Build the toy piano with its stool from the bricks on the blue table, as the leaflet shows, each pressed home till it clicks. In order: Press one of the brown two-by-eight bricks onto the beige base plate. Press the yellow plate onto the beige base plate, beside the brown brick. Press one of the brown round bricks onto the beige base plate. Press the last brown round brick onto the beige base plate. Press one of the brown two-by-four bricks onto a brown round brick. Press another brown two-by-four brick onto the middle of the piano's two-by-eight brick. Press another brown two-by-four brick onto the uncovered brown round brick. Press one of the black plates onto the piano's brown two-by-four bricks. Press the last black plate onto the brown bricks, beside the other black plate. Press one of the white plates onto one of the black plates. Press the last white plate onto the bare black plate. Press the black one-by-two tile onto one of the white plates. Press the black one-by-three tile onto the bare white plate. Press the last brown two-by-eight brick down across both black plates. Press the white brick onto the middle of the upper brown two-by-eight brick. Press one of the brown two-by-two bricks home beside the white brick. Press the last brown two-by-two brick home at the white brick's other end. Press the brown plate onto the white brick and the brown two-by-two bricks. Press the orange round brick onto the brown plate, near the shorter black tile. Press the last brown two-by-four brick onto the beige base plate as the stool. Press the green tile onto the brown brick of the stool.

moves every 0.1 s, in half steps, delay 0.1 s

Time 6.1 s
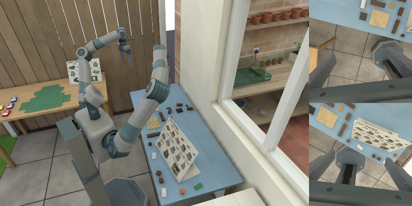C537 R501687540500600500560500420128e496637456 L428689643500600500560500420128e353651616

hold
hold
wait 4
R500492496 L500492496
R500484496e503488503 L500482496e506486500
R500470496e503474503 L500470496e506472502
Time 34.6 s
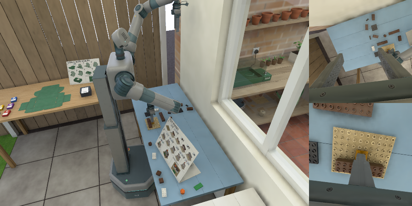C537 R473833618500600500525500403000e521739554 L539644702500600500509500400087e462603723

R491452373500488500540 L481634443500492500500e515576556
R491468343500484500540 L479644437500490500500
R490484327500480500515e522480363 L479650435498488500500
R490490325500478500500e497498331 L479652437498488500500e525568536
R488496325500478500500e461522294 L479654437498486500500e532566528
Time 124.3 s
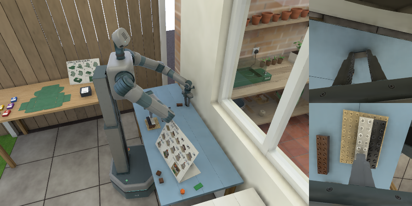C537 R471825624500600500403500475000e508755548 L566839682500600500557500418031e496733711

R506458438 L458434463500506498500
R512462394500500500540 L425428439500508500500
R515474358500500500540 L391438413500510500500e465484548
R518484344500502500537 L374450400500512502500e468494533
R519494337 L367466394498514502500e473506520
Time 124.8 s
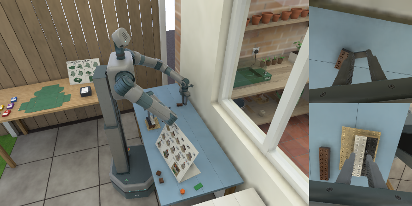C537 R473818606500600501403500475050e514751527 L553827672501600501553500415031e489729721

R521498337 L365474392498514502500e477516507
R519502337 L362480391498516502500
R519500337 L362480391500516502500
R516502336 L362482391500516502500
R518500335 L364482390500516502500
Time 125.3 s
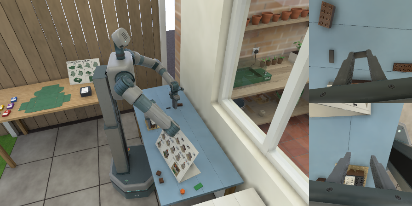C537 R477817575500600501403500476050e513744498 L528822651501600500545500411031e485732721

R518502335e454410332 L365480392500516502500e501548455
R521500337498502500500e444400338 L365480394500516502500e503550444
R519502337e431394346 L365482394500516502500e503558432
R519500337e416390355 L365484394498514500500e501566420
R519500337e407388368 L372488399498514500500
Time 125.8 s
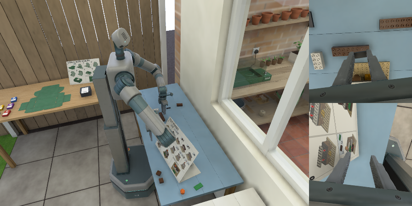C537 R482818537499600500403499476050e499721456 L497818626500600501533501406031e484746708

R519500339e399388381 L380494408500512500500
R519500339e394390397 L401506424
R519502339e393396413 L421520440500506502500
R519500339500502498500e390404428 L452528465
R520502341e389420442 L474530483
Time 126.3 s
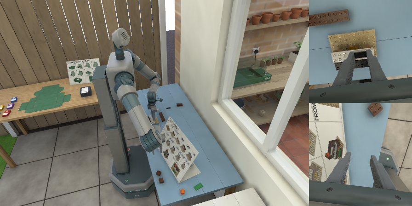C537 R486818505499600500403499476050e481702437 L476818610500600501526501404031e482757693

R520506341
R520514343 L496510501
R516526354
R514538375
R509544413
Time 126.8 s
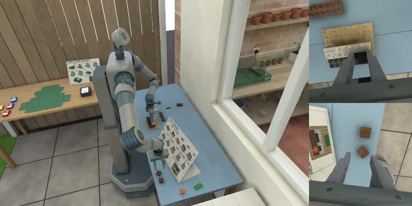C537 R491822469500600501403500477050e460687427 L473822607500600500526500403031e480759692

R506542450
R502528481
hold
hold
hold
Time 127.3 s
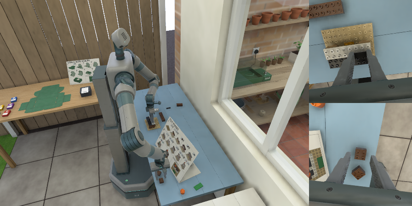C537 R492829460500600500403500477050e461689428 L473822607500600500526500403031e481759692

hold
L498500500
R499498504
L498502502
R499498504
hold
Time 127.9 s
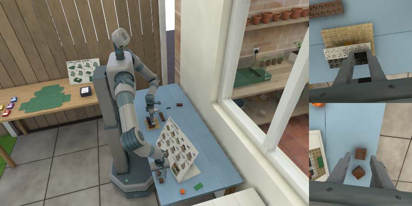C537 R492829460500600500403500477050e461689428 L473823607500600500526500403031e480759692

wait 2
L496502503500500498500
L497504505
L497506505
L498506502
L498506502
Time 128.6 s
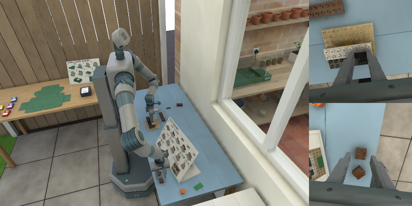C537 R492829460500600500403500477050e461689428 L473823608500600500526500403031e480759692

L498508500
L498508500
L498508500
L498504502
L498500502
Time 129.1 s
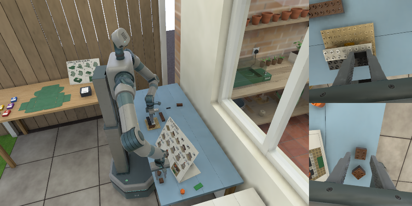C537 R492829460500600500403500477050e462689428 L473825608500600500526500403031e479759692

L498498502
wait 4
L498496502
hold
hold
hold
L498498500500500500511
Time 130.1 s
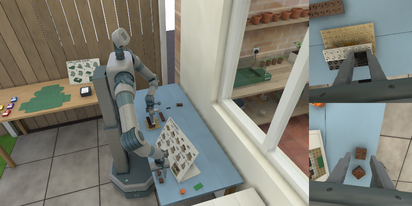C537 R492829460500600500403500477050e461689428 L473825608500600500526500403031e479759693

hold
hold
hold
L498498502
L498490502
L498484502
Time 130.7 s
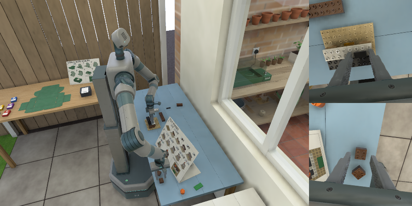C537 R492829460500600500403500477050e461689428 L473824608500600500526500403042e479759692

L498484502
hold
hold
L498498500
L498498500500500500460
L498498500500500500460
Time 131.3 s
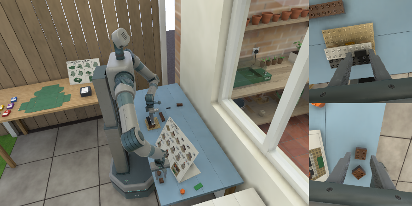C537 R492829460500600500403500477050e461689428 L473822608500600500526500403042e480759692

L498500502500500500464
hold
L498504502
L498512502
L496518503
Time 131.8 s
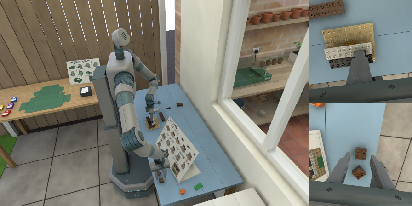C537 R492829460500600500403500477050e461689428 L473822608500600500526500403000e480759692

L498518500
L498514500
hold
hold
hold
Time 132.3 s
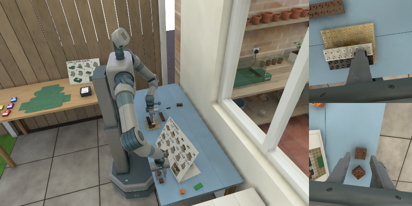C537 R492829460500600500403500477050e462689428 L473824608500600500526500403000e479759692

L501488506
L507468517500500498534
L528458548e519464545
L548464580500502500500
L567480611
L576494626
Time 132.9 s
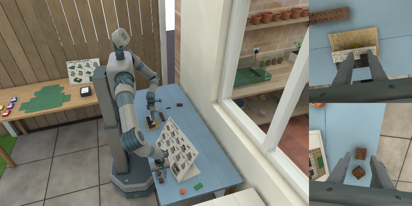C537 R492829460500600500403500477050e461689428 L479819616501600501525500403034e481752704

L581502633e485410619
L584508634500502500500e481408612
L584510634e477410600
L584514634500502500500e473416589
L584516636e472424575
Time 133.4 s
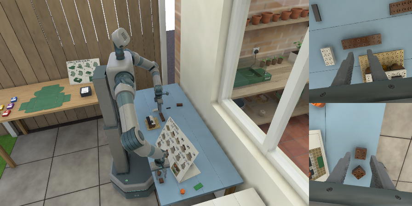C537 R492829460500600500403500477050e461689428 L496820644500600500524501403034e477733727

L584518634500502498500e474432562
L576524626
L566528609
L548532580500500500500
L530530551
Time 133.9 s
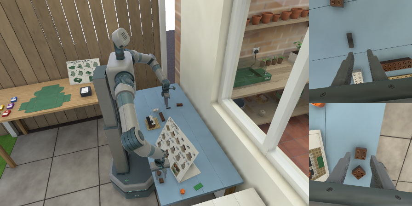C537 R492829460500600500403500477050e461689428 L511825668500600500523500403034e473723736

L513520524
hold
hold
hold
hold
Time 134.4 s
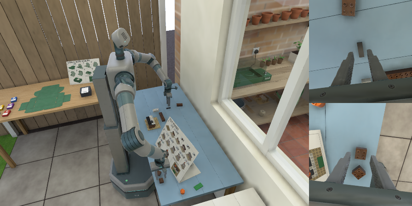C537 R492829460500600500403500477050e461689428 L516829675500600500523500403034e472722737

hold
L498500500
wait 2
L498520500
L496540501
L496550501
L496544501
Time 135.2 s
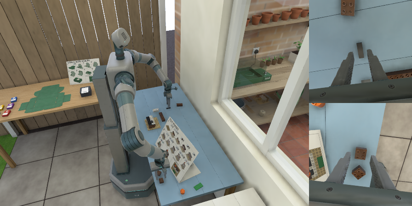C537 R492829460500600500403500477050e461689428 L515831675500600500523500403034e472724736

L498532500
L498524500
L498516500
L498512500500498500466
hold
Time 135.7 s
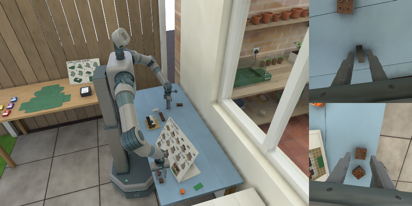C537 R492829460500600500403500477050e461689428 L515839675500600500523500403034e472728733

hold
hold
L498496500500502498500
L493480495500506498500
L483460487500514500500e504480511
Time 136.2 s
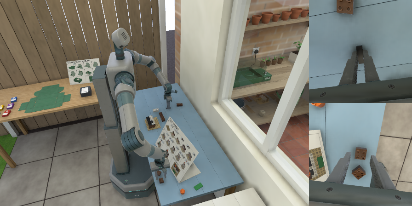C537 R492829460500600500403500477050e461689428 L515839674500600500523500403015e472728733

L459444457500536500500e512478508
L432438426500560500500
L413440399500582500500
L405448390500592502500
L405456390500598502500
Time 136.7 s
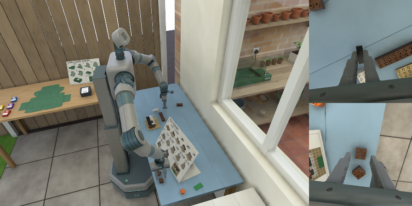C537 R492829460500600500403500477050e461689428 L504828662501600500487500401015e474725734

L405462390500600502500e559524448
L403466391500602502500e566530434
L403466391500600502500e572536419
L403470393500594502500e571542404
L406478396500584500500e565548393
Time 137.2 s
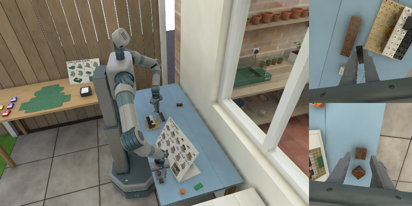C537 R492829460500600500403500477050e461689428 L482820636500600500419500441015e488733718

L419492410500568500500
L435506429500552500500
L459518457500530502500
L478526480498516502500
L491520496
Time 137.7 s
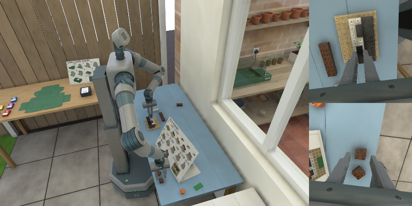C537 R492829460500600500403500477050e462689428 L470821621500600500404500474015e495742701

hold
hold
L498500500
hold
hold
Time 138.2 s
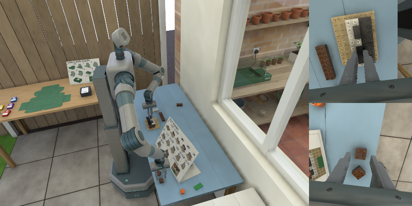C537 R492829460500600500403500477050e462689428 L469822621500600500403500475015e494742702

L498502502
L499504504
L499506504
L498506502
L498506500
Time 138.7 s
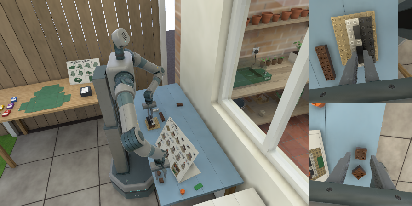C537 R492829460500600500403500477050e462689428 L470823622500600500403500474015e494742702

L498508500
L498510502
L498508502
L498506502
L498502502
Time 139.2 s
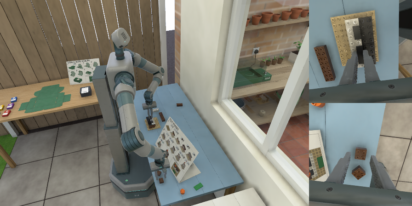C537 R492829460500600500403500477050e462689428 L470824621500600500403500474015e494743701

hold
hold
hold
L498498502500500500511
hold
hold
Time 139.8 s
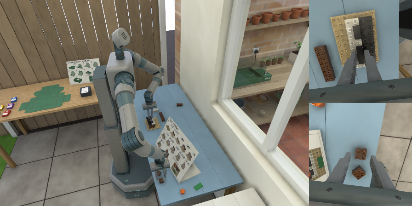C537 R492829460500600500403500477050e462689428 L470825622500600500403500474026e494743702

L498500500
L498496500
L498488500
L498484500
hold
hold
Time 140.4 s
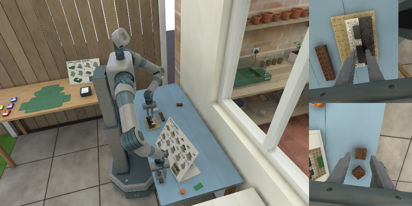C537 R492829460500600500403500477050e462689428 L470823621499600500403499474026e494742702

hold
L498498502500500498474
hold
hold
hold
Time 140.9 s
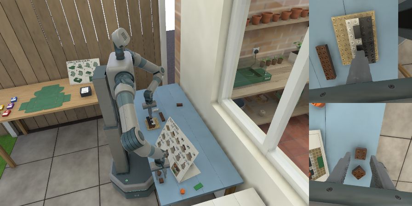C537 R492829460500600500403500477050e462689428 L470822622500600500403500474000e494742702

L498502500
L498508500
L498516500
L498520502
L498520502
hold
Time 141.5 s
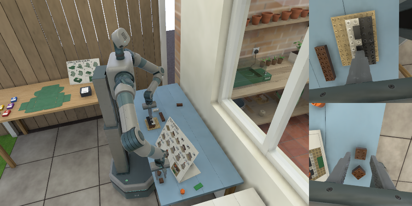C537 R492829460500600500403500477050e462689428 L470824621500600500403500474000e493743702

hold
hold
L501492504e510492500
L508470509500500500540
L531462522500500500540
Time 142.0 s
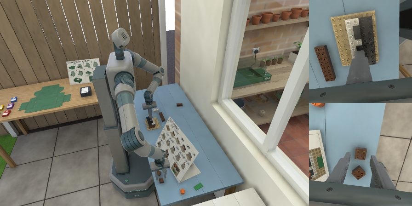C537 R492829460500600500403500477050e462689428 L470824622500600500403500474000e494743702

L561466539500500500540
L591490557500500500522
L609512568
L607530568e505436556
L596540561e501454538
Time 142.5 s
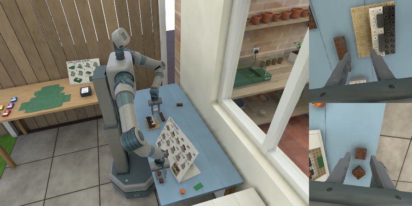C537 R492829460500600500403500477050e461689428 L486821631500600500403500475050e497732711

L565542542e500476520
L538536525
L514524511
hold
hold
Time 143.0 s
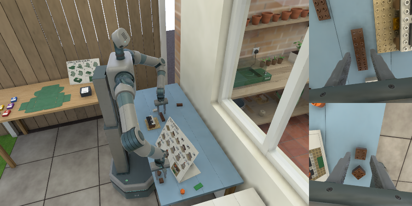C537 R492829460500600500403500477050e461689428 L497828638500600500403500475050e497726716

hold
L498520502500498500500
L500538502
L498546502
L498538500
L498524500
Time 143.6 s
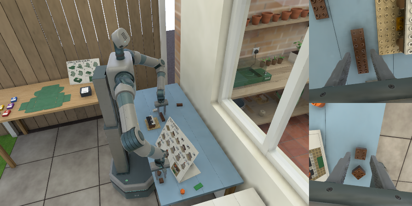C537 R492829460500600500403500477050e461689428 L497834638500600500404500474050e496729714

L498514500500500498460
L498506500500500498460
L498502500500500500465
hold
L498498500
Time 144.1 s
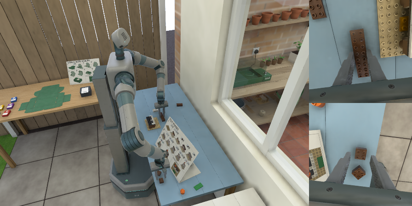C537 R492829460500600500403500477050e461689428 L497837638500600500403500474031e495730714

L494482499
L486462493
L460436473e511492496
L431422450e516506478
L404420429e517528454
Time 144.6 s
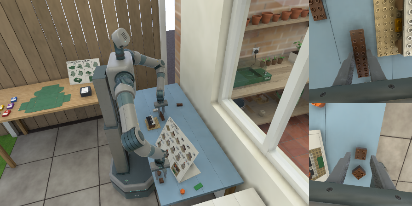C537 R492829460500600500403500477050e461689428 L495832637500600500404500474031e496729714

L392426419e517546433
L390440418500502500500e513558420
R498498502 L397452424e507562413
L412476438e499560421
L431496452
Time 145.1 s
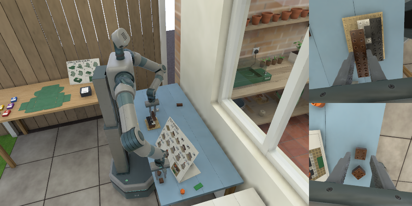C537 R492829460500600500403500477050e461689428 L474817621500600500403500474031e498739701

L458516472
L479522486
L493518497
hold
L498502502
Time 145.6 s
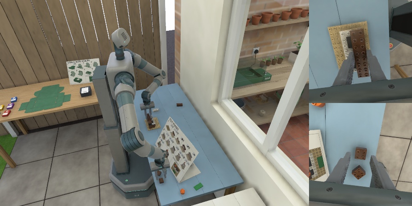C537 R492829460500600500403500477050e461689428 L465819614500600500403500475031e496746693

hold
hold
L496502501
L496506501
L496512501
L498516500
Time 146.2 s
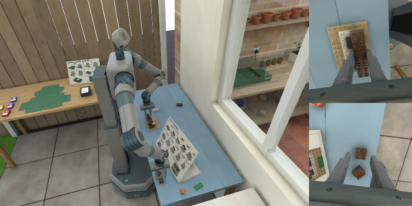C537 R492829460500600500403500477050e461689428 L465820614500600500403500475031e496747693

L500516502
L500512502
L500508502
L498508502
L498508502
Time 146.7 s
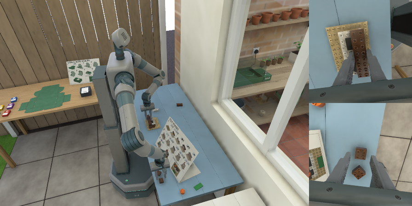C537 R492829460500600500403500477050e461689428 L466823614500600500403500474031e495747693

L498510502
L498506502
L498502502
hold
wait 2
L498502502500498500511
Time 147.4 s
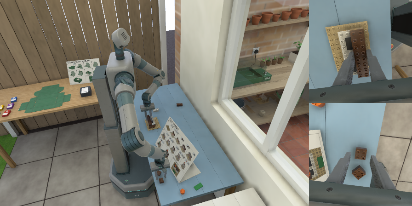C537 R492829460500600500403500477050e462689428 L466823614500600500403500474031e495747693

hold
hold
hold
L498492500
L498478500
L498472500
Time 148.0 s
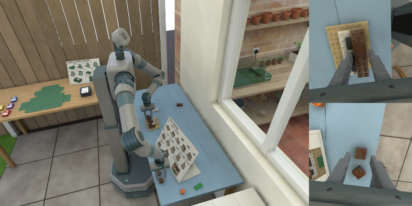C537 R492829460500600500403500477050e461689428 L466823614500600500404500474042e495747693

L498478500
hold
hold
hold
L498498502500500500460
hold
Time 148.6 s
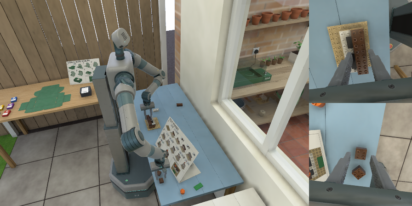C537 R492829460500600500403500477050e461689428 L465820614500600500404500474042e495747693

hold
hold
L498504502
L498512502
L498524502
